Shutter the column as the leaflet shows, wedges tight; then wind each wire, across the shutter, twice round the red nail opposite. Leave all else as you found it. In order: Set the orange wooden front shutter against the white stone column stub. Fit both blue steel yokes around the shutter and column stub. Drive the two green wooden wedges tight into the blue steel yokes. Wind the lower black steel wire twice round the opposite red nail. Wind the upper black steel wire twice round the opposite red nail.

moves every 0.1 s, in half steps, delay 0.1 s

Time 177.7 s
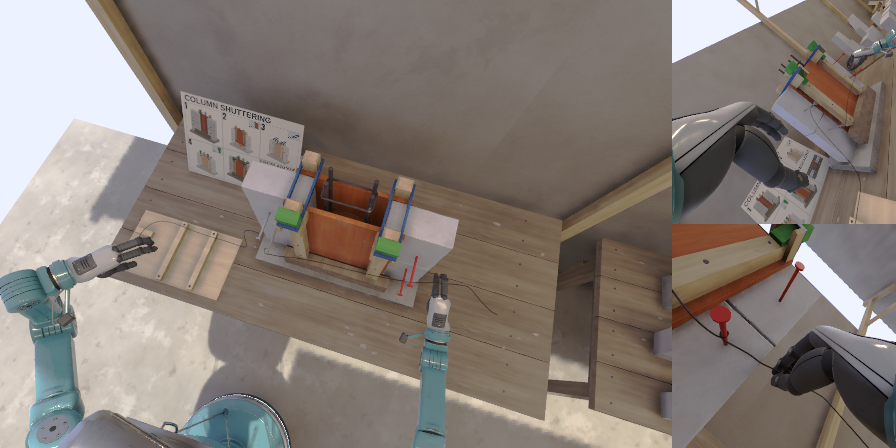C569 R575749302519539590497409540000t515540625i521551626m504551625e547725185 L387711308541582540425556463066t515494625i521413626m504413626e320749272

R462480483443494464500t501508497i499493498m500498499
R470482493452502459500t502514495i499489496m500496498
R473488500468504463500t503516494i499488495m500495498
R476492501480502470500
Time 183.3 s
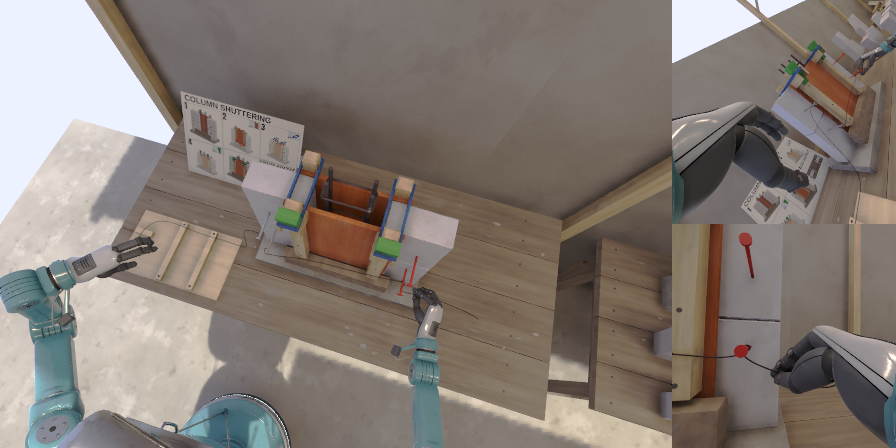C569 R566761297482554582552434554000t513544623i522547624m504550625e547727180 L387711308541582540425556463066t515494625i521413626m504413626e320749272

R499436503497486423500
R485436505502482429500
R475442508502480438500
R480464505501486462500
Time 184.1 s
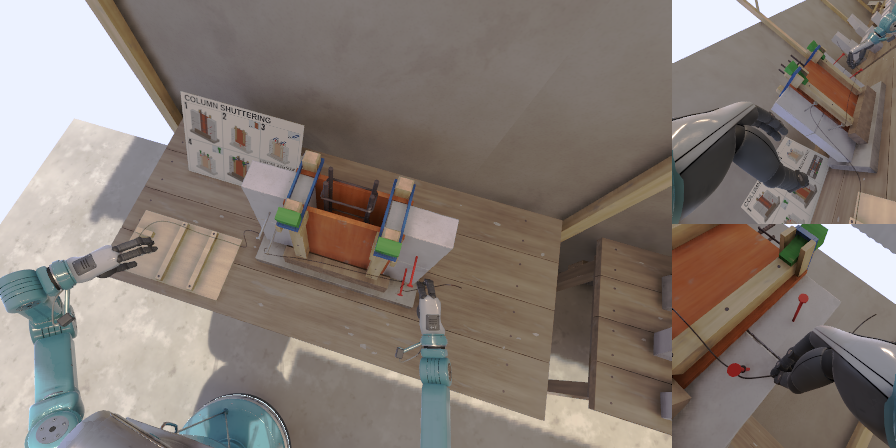C569 R564747298504558581499418558000t513544623i522547624m504550625e547723178 L387711308541582540425556463066t515494625i521413626m504413626e320749272

R500506509495496503500t503500499i499503500m500505500
R499504507493496504500t503489501i499514501m500510500
R498500501494496501500t503484502i500513501m500510501
R498494492500494500500t503484502i501515501m500511501
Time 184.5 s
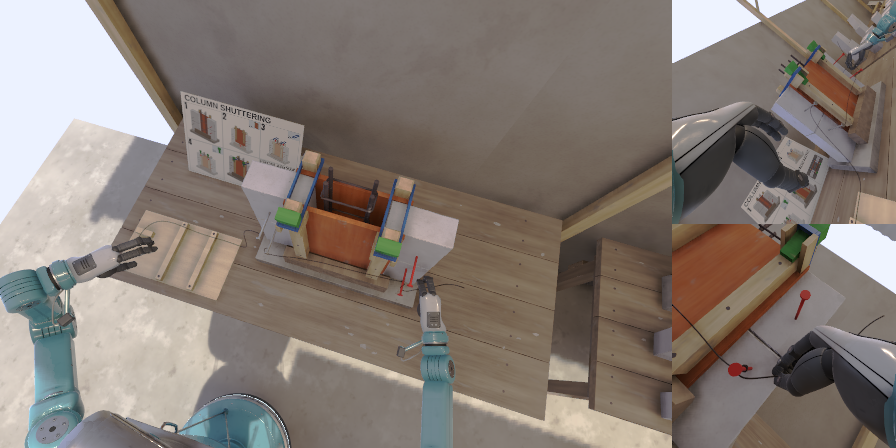C569 R564747299501561579498421561007t514536624i521557625m504558625e547721180 L387711308541582540425556463066t515494625i521413626m504413626e320749272

R497492481507492501500t502488501i500509501
R501492462520492508500t502493500i500505500
R501492445532494519500
R503492431540496544500t501500500
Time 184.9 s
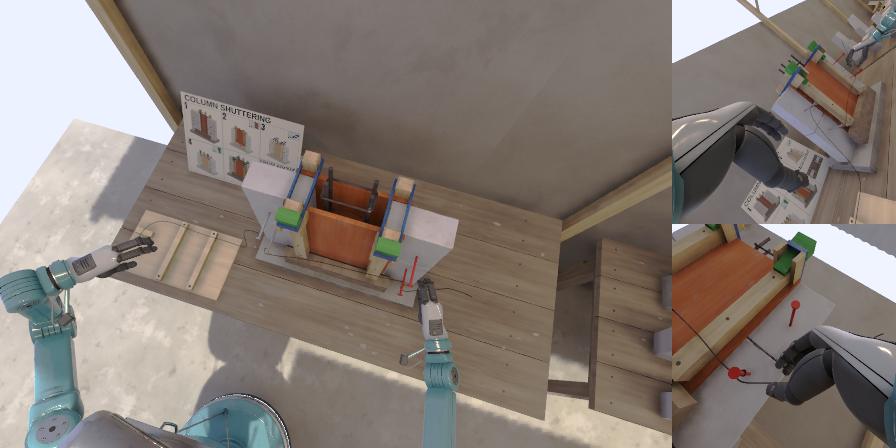C569 R563745292493550586501413550026t516524625i521565625m504565625e547724174 L387711308542582540425556463066t515494625i521413626m504413626e320749272

R499494427542500569500t499503500
R485494445530508586500t499504500
R474492471516514588500
R477496489505508558500
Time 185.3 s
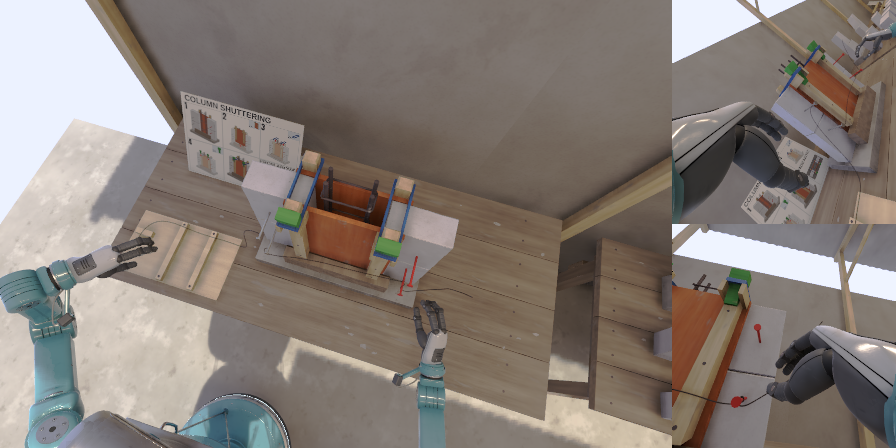C569 R560742281478520595552419529023t515527625i521566625m504565625e546727165 L387711308542582539425556463066t515494625i521413626m504413626e320749272

R492500497500502522500t500501500
hold
hold
R498500501
R489496501501504524500
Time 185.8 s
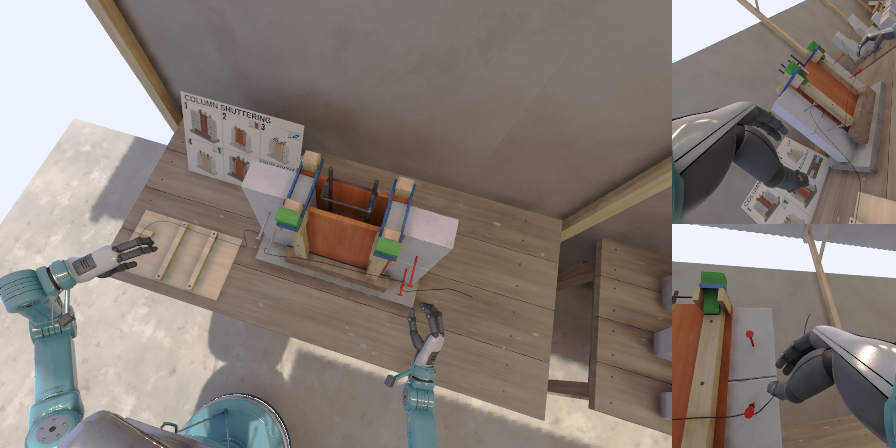C569 R559742281477518596560425528022t515528625i521566625m504565625e546727164 L387711308541582540425556463066t515494625i521413626m504413626e320749272

R473492500504512565500
R461490498510516596500
R456494498518516605500
R458496501526518604500
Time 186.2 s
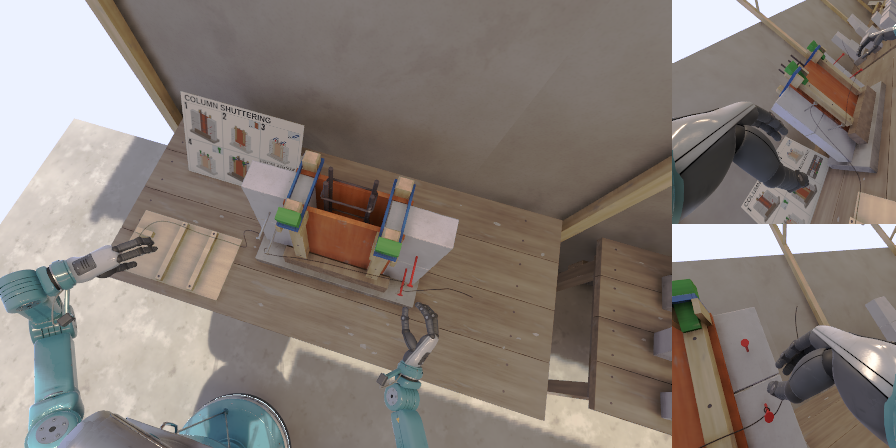C569 R553739280480501598591462519022t515528625i521566625m504565625e546727164 L387711308541582540425556463066t515494625i521413626m504413626e320749272

R459496503527522603500e507490555
R457492504527528603500
R457486504522532601500
R454488503514534603500
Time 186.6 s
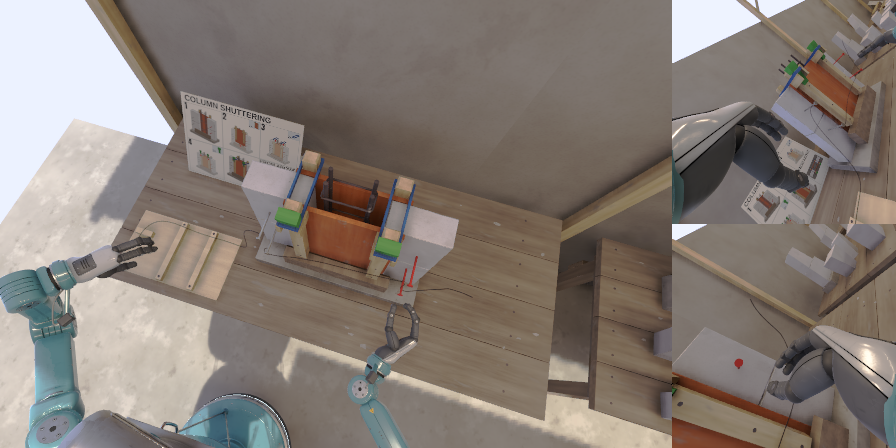C569 R545737281507475597594534501022t515528625i521566625m504565625e547725177 L387711308541582540425556463066t515494625i521413626m504413626e320749272

R453484504510534603500
R452484507506532605500
R452482507502530606500
R452482507498526606500e490462534
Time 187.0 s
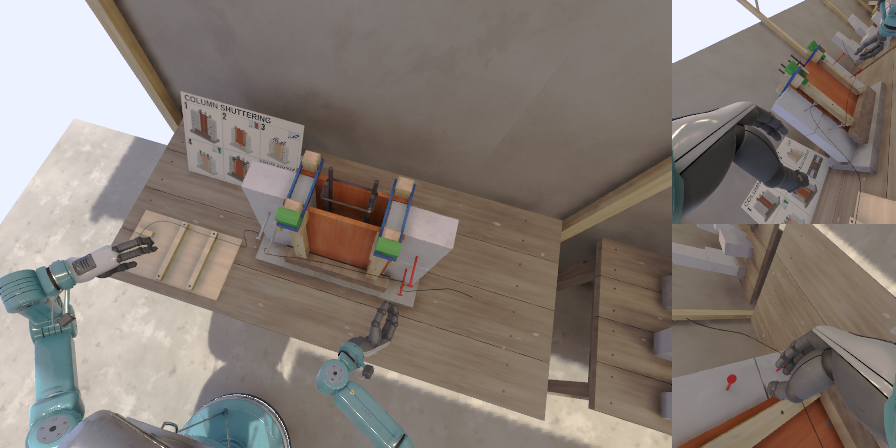C569 R536735281545490589544589488022t515528625i521566625m504565625e545718191 L387711308541582540425555463066t515494625i521413626m504413626e320749272

R448482508499522608500e492468520
R446484512505520607500e496482506
R443488516511520606500
R440494519525524602500
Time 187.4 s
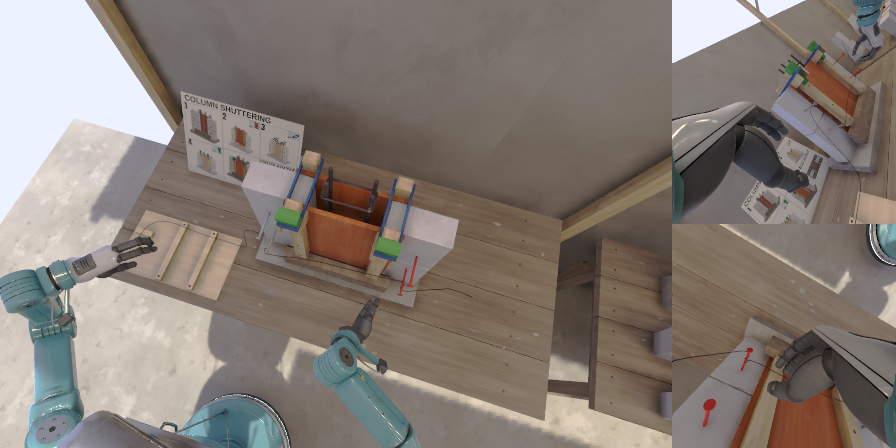C569 R525732283552528581467594489022t515528625i521566625m504565625e544714193 L387711308541582540425556463066t515494625i521413626m504413626e320749272

R435496522538536593500
R431500524546550578500
R430502526548560559500e495534530
R429502527545568549500e482554574
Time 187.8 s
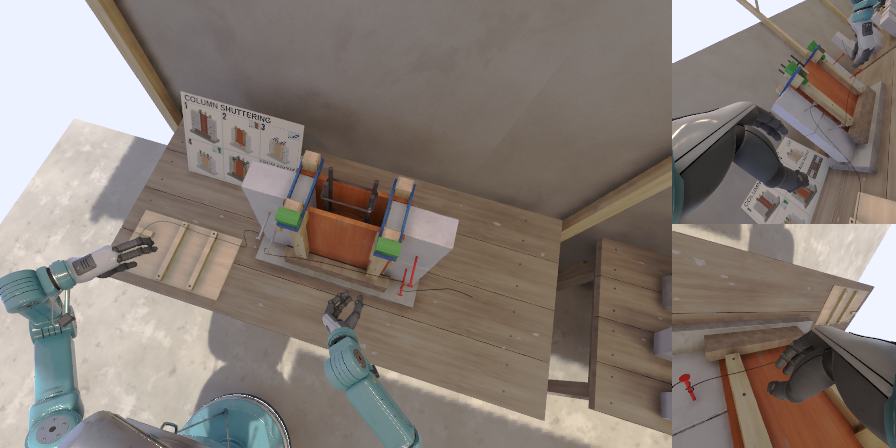C569 R511732287554538575421555529022t515528625i521566625m504565625e545719194 L387711308541582540425556463066t515494625i521413626m504413626e320749272

R429502527547574553500e463558604
R429498527550576560500
R429496525556568566500
R432498521558556574500
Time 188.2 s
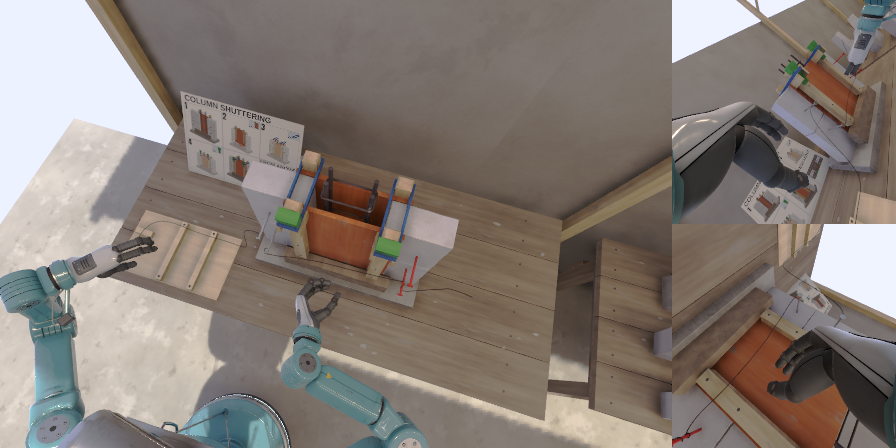C569 R497732292573542554439506579022t515528625i521566625m504565625e535730217 L387711308541582540425555463066t515494625i521413626m504413626e320749272

R437500518559542582500
R439498517561530586500
R439500517564520586500e451576527
R440504519566514585500e450580516
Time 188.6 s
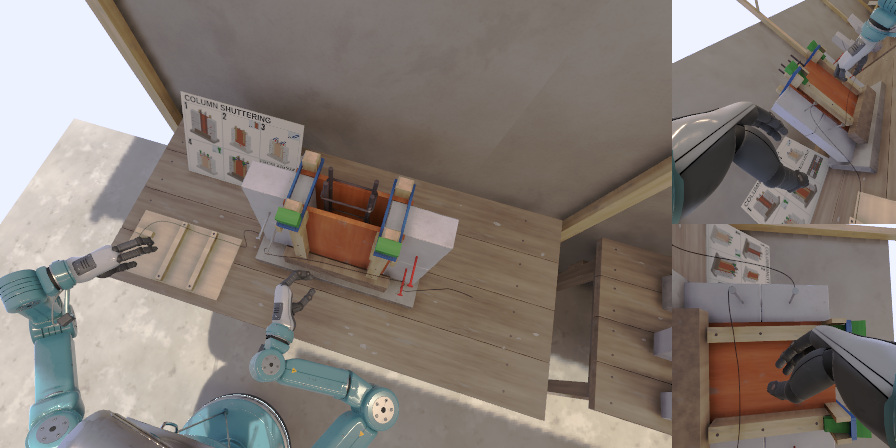C569 R483732296558559556479444580022t515528625i521566625m504565625e523745227 L387711308541582540425555463066t515494625i521413626m504413626e320749272

R438508520568512585500e440588510
R438512523568512585500e424590509
R435514526564512586500e409586510
R432514530561512590500e392576512
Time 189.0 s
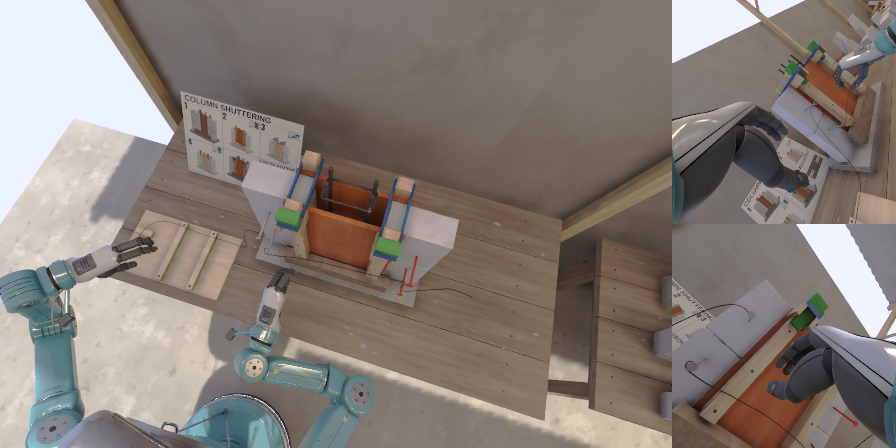C569 R469734301527553580532416544022t515528625i521566625m504565625e507763229 L387711308541582540425555463066t515494625i521413626m504413626e320749272

R430514533554512594500e381562513
R428512534547508597500e376548511
R430512538543504599500e394520516
R430512544543500599500e424484527
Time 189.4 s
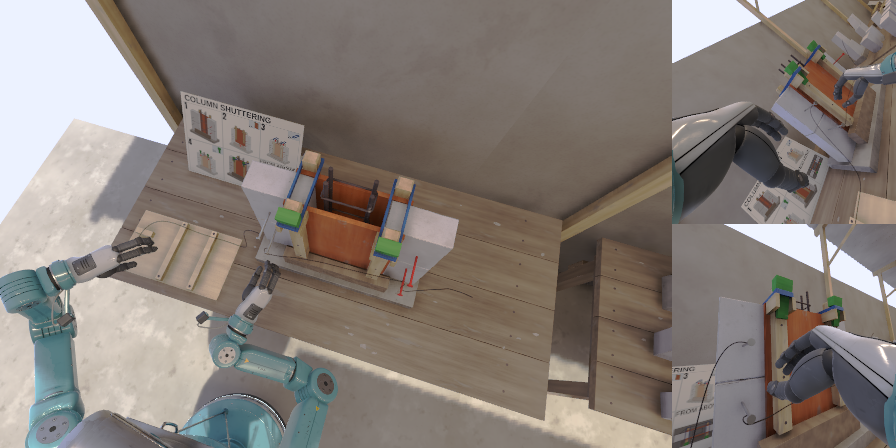C569 R453736309504530595585448513022t515528625i521566625m504565625e483773232 L387711308541582540425555463066t515494625i521413626m504413626e320749272

R432512557544498592500e443460538
R442510558539498577500e453458535
R467506537523498545500e471474519
hold
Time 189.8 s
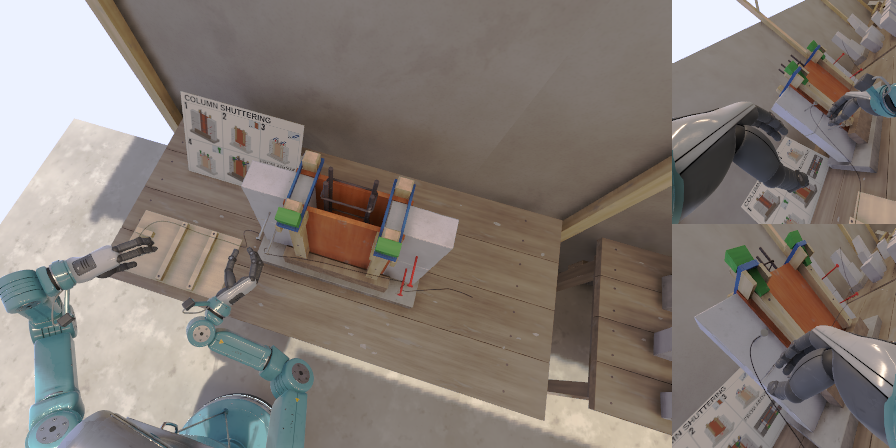C569 R439737320494500600600503506022t515528625i521566625m504565625e473766239 L387711308541582540425555463066t515494625i521413626m504413626e320749272

hold
hold
R505506536491512509500e477468521
R507512566483522515500t500503500i500498500m500497500e458436537
